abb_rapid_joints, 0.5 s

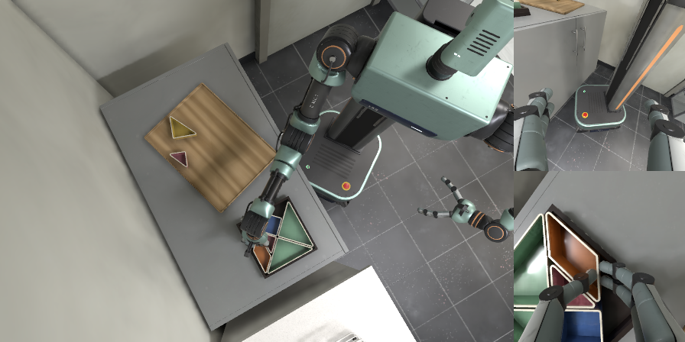R joints 31 -1 66 6 -82 81, 635 -194 48, 24 13 -96, 18 -98 -9, 2, tips 0 -11 145, 12 8 147, -12 8 146. L joints -43 61 95 117 -75 -30, 165 328 49, -21 -82 -53, -98 16 14, 126, tips 0 75 145, 12 -74 147, -12 -74 147. Torso joints 779. Base. Camera 597 -210 1393, -15 -8 -99, -46 89 0
T_ROB_R: MoveAbsJ [30.6,-1.4,65.9,6.3,-82.1,80.5], vmax, fine, tool0;
T_ROB_R: g_MoveTo 1.9;
T_ROB_R: Set_thumb [0.0,-10.8,145.0];
T_ROB_R: Set_index [11.5,8.0,146.5];
T_ROB_R: Set_middle [-11.5,8.3,146.4];
T_ROB_L: MoveAbsJ [-43.5,60.6,94.7,116.9,-75.4,-30.3], vmax, fine, tool0;
T_ROB_L: g_MoveTo 126.1;
T_ROB_L: Set_thumb [0.0,75.1,145.4];
T_ROB_L: Set_index [11.5,-74.1,146.5];
T_ROB_L: Set_middle [-11.5,-74.1,146.5];
Set_torso [778.9];
Set_base [0.0,0.0,0.0];

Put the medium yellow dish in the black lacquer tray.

T_ROB_R: MoveAbsJ [29.9,5.5,74.5,15.1,-93.7,67.2], vmax, fine, tool0;
T_ROB_R: g_MoveTo 14.6;
T_ROB_R: Set_thumb [0.0,-16.6,145.0];
T_ROB_R: Set_index [11.5,15.3,146.5];
T_ROB_R: Set_middle [-11.5,15.7,146.4];
T_ROB_L: MoveAbsJ [-43.6,60.7,94.9,117.0,-75.2,-30.3], vmax, fine, tool0;
Set_base [0.0,0.1,0.0];
